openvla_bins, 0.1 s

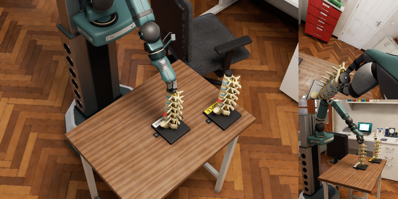R 84 -50 1516, 14 58 81, 35 73 -58, 17, tips 15 25 124, 16 68 125, 6 45 63. Base. Camera 2183, 0 -63 -78

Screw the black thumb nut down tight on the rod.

128 128 128 128 128 128 71 128 126 128 128 129 128 128 128 130 128 128 128
